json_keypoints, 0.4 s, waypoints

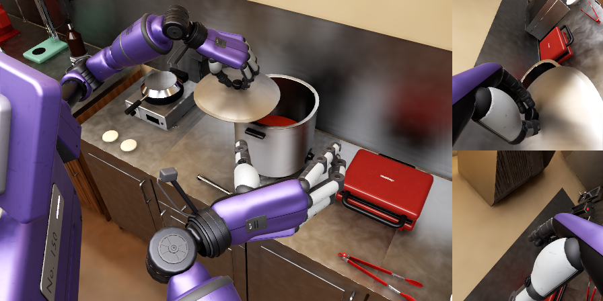R 653 45 690, 45 87 -18, 89 -44 10, 168, tips 26 -19 216, 37 182 218, 7 183 219, -22 184 213, -49 181 180. L 677 696 399, 20 28 -94, -92 39 -8, 34, tips 27 -53 217, 38 -114 220, 7 -114 219, -21 -109 213, -48 -112 191. Camera 440 -517 1317, 10 68 -72, 98 -20 -5
{"right": {"points": [599.3, -60.3, 712.3, 569.1, 85.7, 680.6, 737.1, 3.6, 699.8], "thumb": [26.3, -18.5, 216.2], "index": [36.8, 182.3, 218.3], "middle": [7.0, 183.1, 219.3], "ring": [-21.9, 183.8, 212.8], "little": [-49.1, 180.7, 180.0]}, "left": {"points": [653.0, 662.0, 511.5, 652.5, 706.6, 396.8, 702.3, 685.1, 401.1], "thumb": [27.2, -53.3, 217.0], "index": [37.6, -114.2, 219.9], "middle": [6.9, -113.7, 219.1], "ring": [-21.4, -108.5, 212.7], "little": [-48.4, -112.2, 191.3]}}

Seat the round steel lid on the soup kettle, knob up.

{"right": {"points": [599.1, -60.9, 713.1, 568.4, 85.0, 681.4, 736.7, 3.6, 700.7], "thumb": [26.1, -18.5, 216.2], "index": [36.9, 182.3, 218.3], "middle": [6.9, 183.1, 219.3], "ring": [-22.0, 183.8, 212.8]}, "left": {"points": [751.0, 643.8, 506.0, 765.4, 683.8, 392.1, 800.9, 668.0, 397.8], "thumb": [28.4, -74.0, 211.1], "index": [36.0, -100.9, 216.1], "middle": [7.7, -107.4, 216.8]}}
